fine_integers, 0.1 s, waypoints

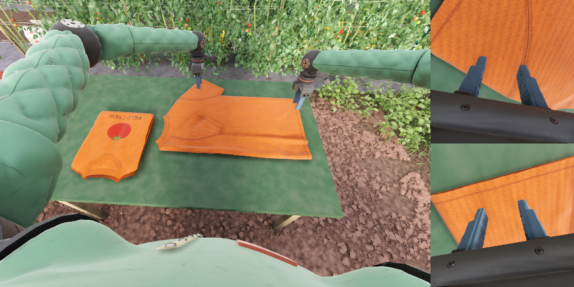R 865 -291 66, -17 -1 -98, -98 -8 18, 45. L 944 211 66, -18 -1 -98, -98 -8 18, 45. Base. Head 8 56. Camera 139 9 739, 54 8 -83, 14 -99 0
86460,-29093,6594,22149,-20331,-1796,4492,94428,21093,6618,22053,-20355,-1864,4477,0,0,0,1404,9761

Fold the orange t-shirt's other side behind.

90848,-28724,4710,22836,-20790,-749,4492,98915,21337,4750,22678,-20906,-811,4477,8,-3,-2,1294,9697
